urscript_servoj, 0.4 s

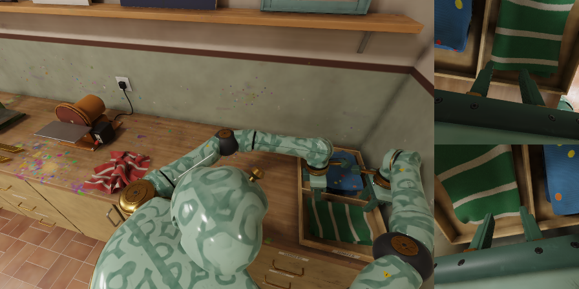R joints 115 12 -109 33 -106 112 -138, 689 -213 88, -3 0 -100, 86 50 -3, 42. L joints 112 1 -91 63 126 -91 28, 604 -74 94, 12 -26 -96, -87 -49 3, 42. Torso joints 217. Base. Camera 49 -127 738, 50 53 -68, 72 -70 -1
servoj([2.0082, 0.2102, -1.9109, 0.5677, -1.8444, 1.9586, -2.4122]) # right
rq_move(158) # right
servoj([1.9463, 0.0222, -1.5856, 1.0916, 2.1913, -1.5875, 0.4852]) # left
rq_move(157) # left
set_torso([0.217])
set_base([0.000, 0.000, 0.0000])

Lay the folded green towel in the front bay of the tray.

servoj([1.9697, 0.1550, -1.9222, 0.4661, -1.8467, 1.9554, -2.4516]) # right
servoj([1.9053, -0.0130, -1.5772, 1.0128, 2.1623, -1.5653, 0.4250]) # left
set_base([0.000, 0.000, 0.0002])
